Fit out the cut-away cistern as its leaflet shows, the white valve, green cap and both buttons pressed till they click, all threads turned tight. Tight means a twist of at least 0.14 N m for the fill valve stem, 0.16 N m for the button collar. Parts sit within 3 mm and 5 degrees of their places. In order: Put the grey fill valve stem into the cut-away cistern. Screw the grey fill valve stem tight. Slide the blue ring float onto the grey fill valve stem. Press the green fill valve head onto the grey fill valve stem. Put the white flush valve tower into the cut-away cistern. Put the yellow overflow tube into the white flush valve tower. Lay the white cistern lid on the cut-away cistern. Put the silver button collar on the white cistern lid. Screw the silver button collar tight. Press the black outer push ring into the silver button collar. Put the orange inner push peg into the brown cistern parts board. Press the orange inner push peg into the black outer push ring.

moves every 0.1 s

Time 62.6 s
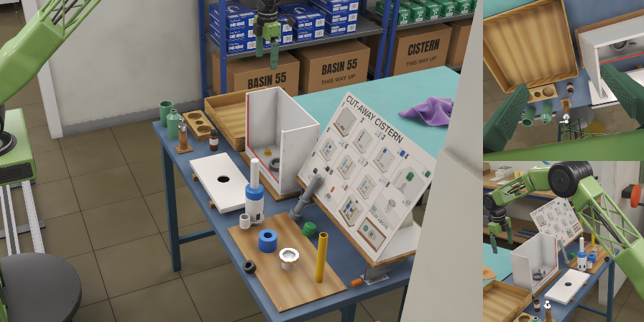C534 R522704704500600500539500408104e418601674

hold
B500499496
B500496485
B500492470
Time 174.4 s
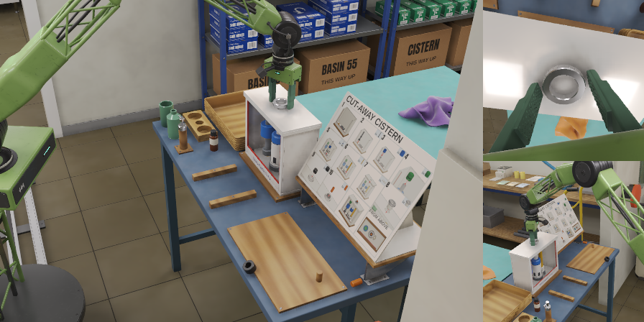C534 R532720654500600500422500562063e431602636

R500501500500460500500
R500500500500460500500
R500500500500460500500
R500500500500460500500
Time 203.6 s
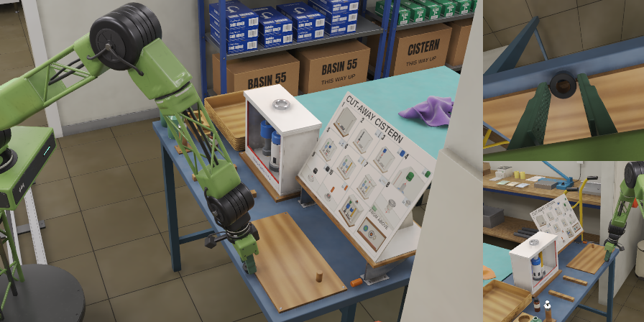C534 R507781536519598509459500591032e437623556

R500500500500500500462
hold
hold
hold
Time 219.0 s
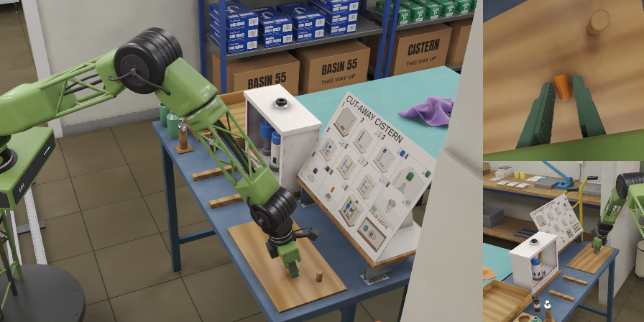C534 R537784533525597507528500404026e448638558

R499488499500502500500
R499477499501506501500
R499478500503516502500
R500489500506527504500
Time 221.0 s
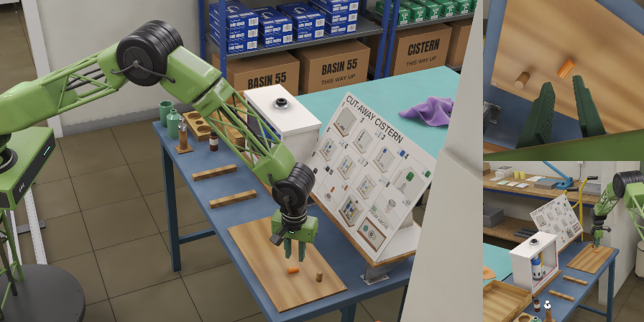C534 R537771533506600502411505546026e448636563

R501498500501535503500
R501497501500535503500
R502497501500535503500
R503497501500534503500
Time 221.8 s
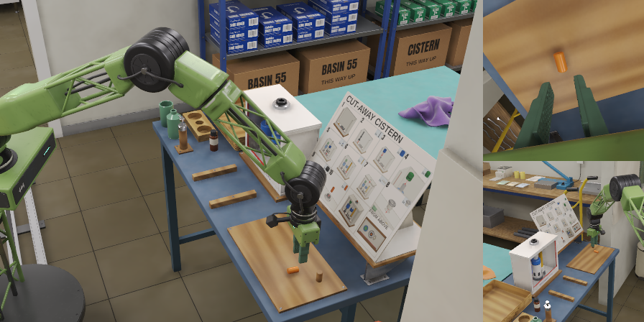C534 R540771534500600500472500596029e452640565

hold
hold
R500508499
R500516499
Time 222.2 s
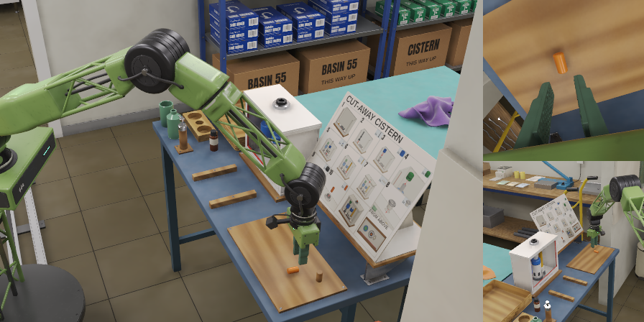C534 R540774534500600500472500596029e452641565

R500522500
R500522500
R500519500
R500515500
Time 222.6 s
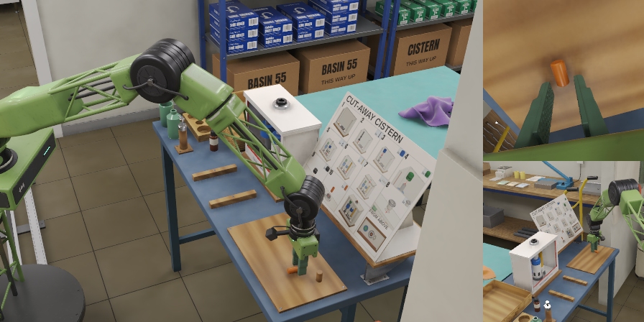C534 R540783534500600500472500596029e455647564

R500507500
hold
hold
R500500500500500500471
hold
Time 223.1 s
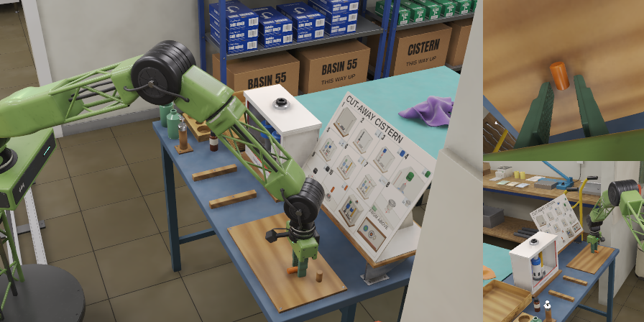C534 R540784534500600500472500596029e455648564

hold
hold
hold
hold
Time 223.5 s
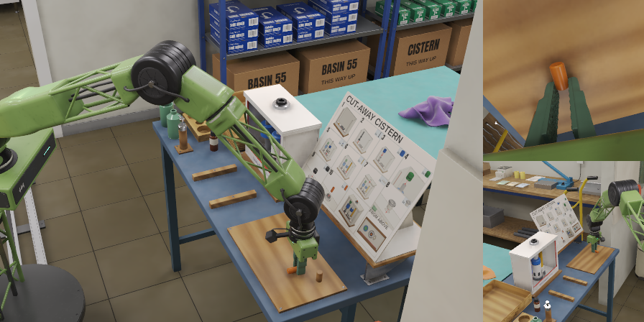C534 R540784534500600500472500596015e455648564

hold
hold
R499487501
R498474504501500499500
R494464515504498496500
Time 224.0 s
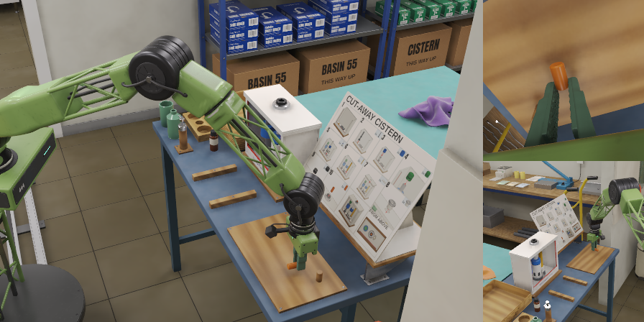C534 R540778535501600501472500596015e453644564

R490462527507496493500
R487458538511495490500
R486459545514494487500
R486464547514494486500
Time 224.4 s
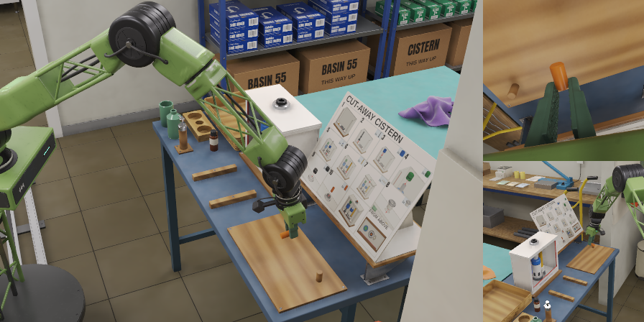C534 R535761551516598515464491593015e443624569

R487465547513494486500
R488467547513494486500
R489469546513494486500
R490469546512494486500
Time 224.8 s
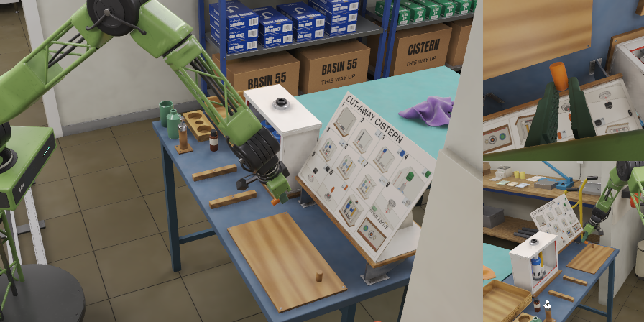C534 R531748569532589532455485588015e432608575

R491469548512495486500
R491468549512495486500
R492468551512495485500
R494466552512495483500
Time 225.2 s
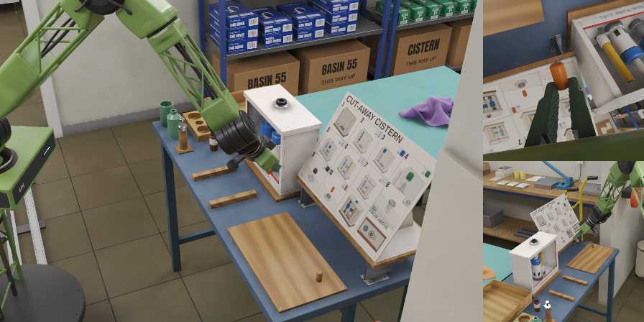C534 R527732593548572550443482580015e425598582

R495465554512495482500
R496465556512495482500
R499464557512496482500
R501464557512497481500
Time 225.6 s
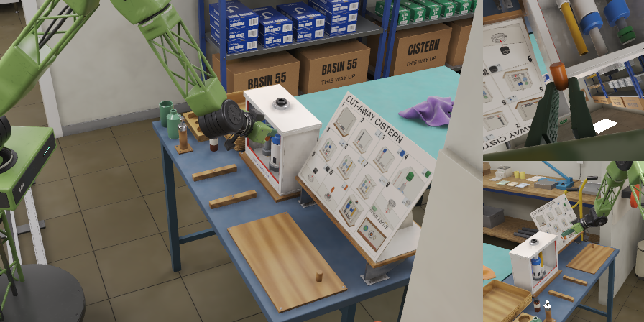C534 R526717617561548563434486574015e421593591

R503465556512497481500
R506466556512497481500
R510468556512498481500
R514474554511499482500
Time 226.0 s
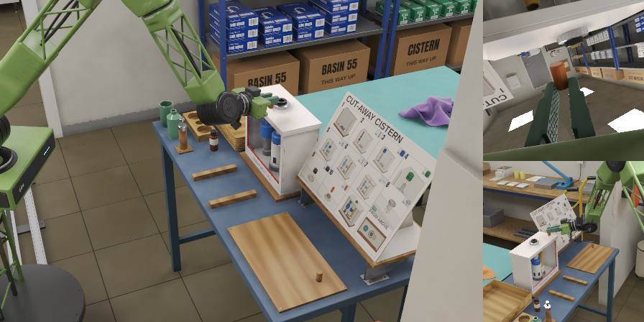C534 R529702642568519571429494570015e423593603

R516488546509499485500
R516502536506499489500
R512512521504500494500
R506516509
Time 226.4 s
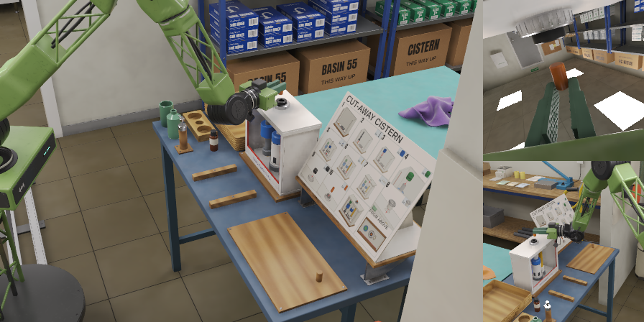C534 R535701657569501572428500569015e432601612

R502511503
hold
hold
hold
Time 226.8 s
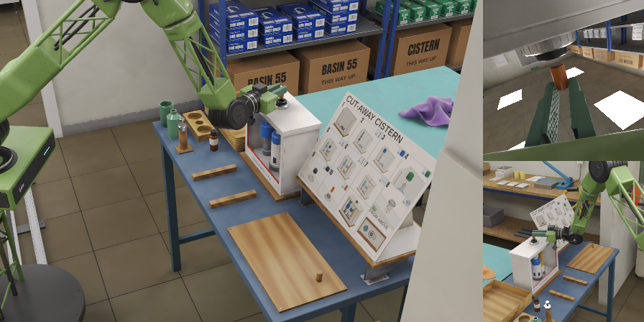C534 R536703658569500572428500569015e434603613

hold
R500502500499500501500
R501505500
R501505500
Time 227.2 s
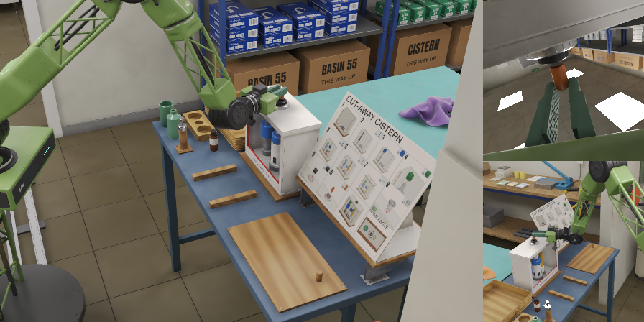C534 R536705658569502572428500569015e434604613

R501505500
R500505500
R500506500
R500506500
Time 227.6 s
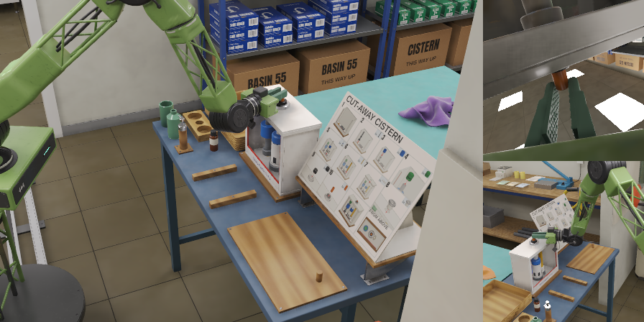C534 R536707658569502572428500569015e435605613

R500505500
R500505500
R500506500
R500507500
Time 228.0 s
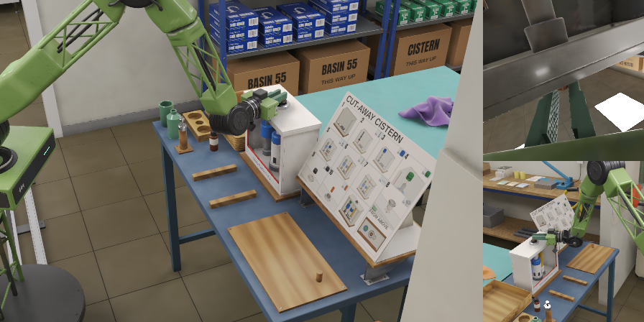C534 R536709658569501572428500569015e437606613

R500506500
R500506500
R500507500499500501500
R500508500
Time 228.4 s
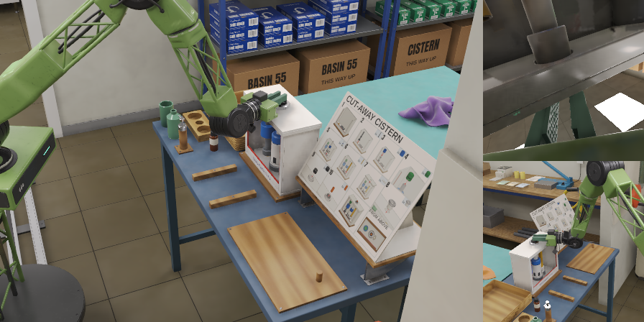C534 R536710658569501572428500569015e438608613

R500508500
hold
R500505500
R500504500
R500502500
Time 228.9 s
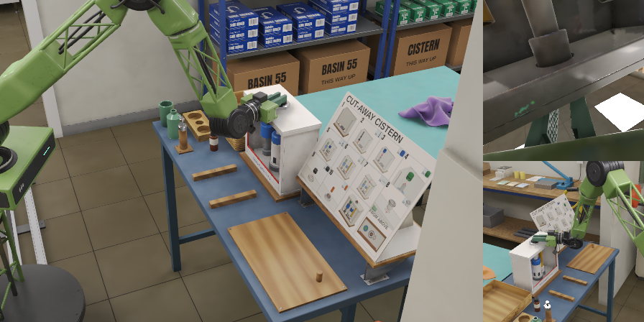C534 R536711658569501572428500569015e438608613

R500501500
R500499500
hold
R500498500
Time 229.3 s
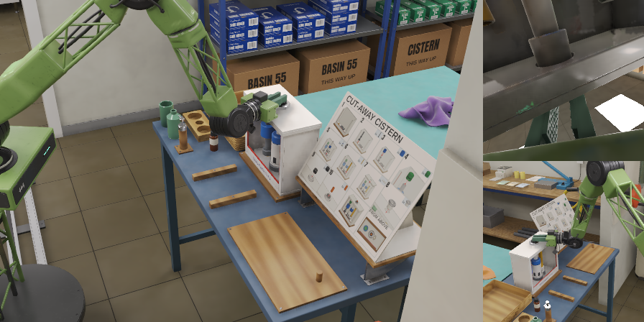C534 R536711658569502572428500569015e438608613

hold
hold
hold
R500499500501500500510
R500500500501500500507
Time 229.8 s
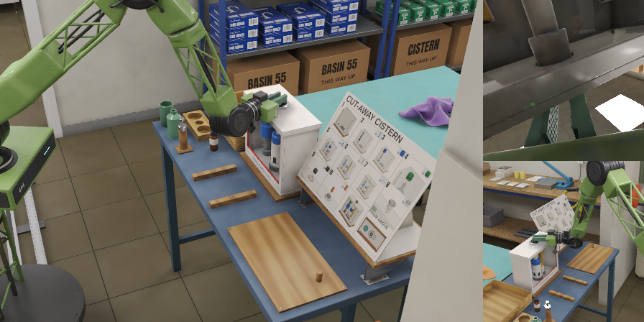C534 R536711658569502572428500569018e438607613

R500501500500500500500
hold
hold
hold
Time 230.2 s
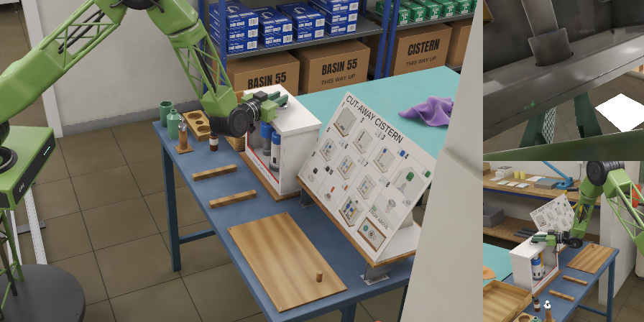C534 R536711658569502572428500569022e438608613

R499490500
R498479499500500500512
R492474498
R488477498500500500529
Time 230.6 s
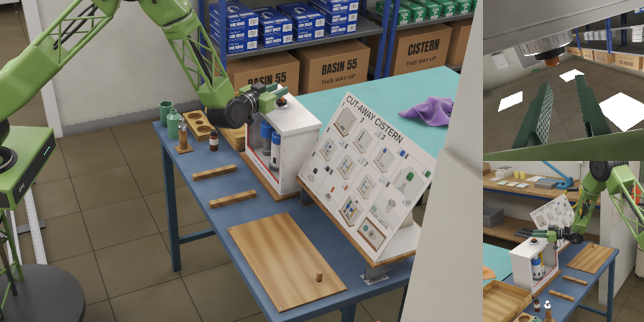C534 R534702657569502572428500569038e433602613

R482479497
R478482496500500500524
R477484495
R477485496500500500521
